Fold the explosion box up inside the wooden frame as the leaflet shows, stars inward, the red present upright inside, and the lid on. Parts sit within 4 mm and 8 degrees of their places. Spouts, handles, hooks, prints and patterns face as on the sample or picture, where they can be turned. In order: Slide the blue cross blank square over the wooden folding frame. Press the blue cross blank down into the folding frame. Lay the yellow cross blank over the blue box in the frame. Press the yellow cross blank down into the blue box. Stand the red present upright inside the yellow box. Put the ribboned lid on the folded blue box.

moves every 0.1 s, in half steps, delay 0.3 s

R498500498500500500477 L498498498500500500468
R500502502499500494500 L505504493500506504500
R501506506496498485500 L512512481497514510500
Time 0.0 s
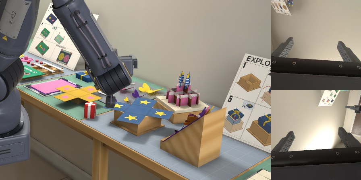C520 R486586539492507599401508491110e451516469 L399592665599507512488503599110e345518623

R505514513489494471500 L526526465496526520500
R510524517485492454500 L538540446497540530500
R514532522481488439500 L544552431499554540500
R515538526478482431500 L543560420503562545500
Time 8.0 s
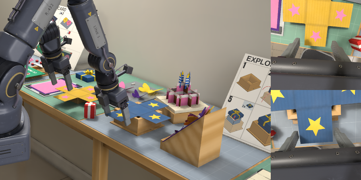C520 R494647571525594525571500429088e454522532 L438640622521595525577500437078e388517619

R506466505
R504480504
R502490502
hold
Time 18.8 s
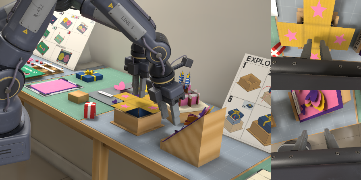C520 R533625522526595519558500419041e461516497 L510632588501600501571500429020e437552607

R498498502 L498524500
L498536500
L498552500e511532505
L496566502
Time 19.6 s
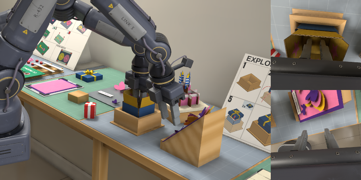C520 R533625523526595519558500419041e461516497 L511648588500600500570500429020e440561608

L498528500
L498518500
L498508502
hold
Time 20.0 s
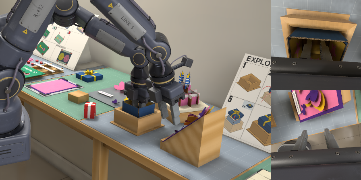C520 R533625522526595519558500419041e461516497 L511655588500600500571500429020e442564608

hold
hold
R484496516500494500503 L498482502500500500516
R468492537500488500500 L498458502
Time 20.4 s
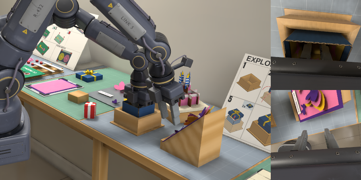C520 R533625522526595519558500419041e461516497 L511657588500600500571500429020e442565608

R447490558498482500500 L498422500
R433490571498478500500 L496402502
R429492578500476500500 L490398513e477454509
R428496582502476500500 L484408530502500498500e469454521
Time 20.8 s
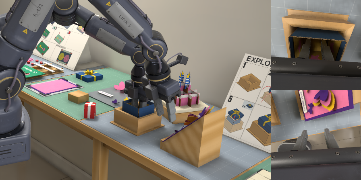C520 R528624528525595521563500422041e459515497 L511651588500600500571500429032e441563608

R428498580500476500500 L471438559504500496500e461456538
R428500580500476502500 L460466584507500495500
R428504580500474500500 L457480598507500493500
R426508580502474500500 L454482599507500493500
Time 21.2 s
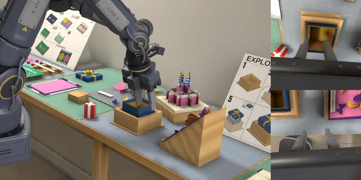C520 R513623545521595525576500435044e453513500 L509631592501600501571500429036e435552610

R426510580502476500500 L453486597507502493500
R428514580502476500500e491506547 L455492597507500493500
R428518580502474500500 L454500599507500493500
R431520579502474500500 L452504599507500493500e449490542
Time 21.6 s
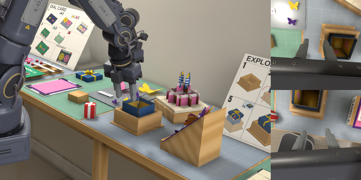C520 R496625564515595529588500452044e450512508 L498626616507599507570500429036e421541623

R431522577504476498500 L453508595509500493500e451494541
R431526575504476498500 L453512593509500493500
R435528571502476498500 L453514593507500495500
R445528562502478498500 L455514593507500495500
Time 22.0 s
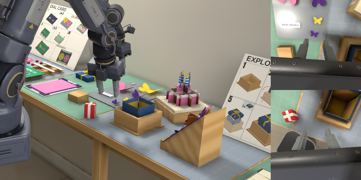C520 R483629580510594532595501468044e449514517 L490627635512599511570499429036e411538630

R457522545502484500500 L455516593507502493500
R473512529502490500500 L453516593507502493500
R484506512 L453516593507500493500
L453516591509500493500
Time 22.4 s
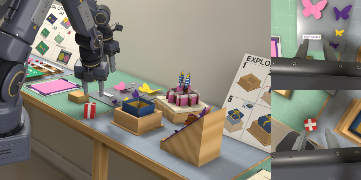C520 R469635596505594534599500485044e448519530 L478631659518597517570500428036e399537639

R500498498502500500500 L453518591509500493500e462518532
L451520593507500493500
L451522593507500493500
L453520591509500493500
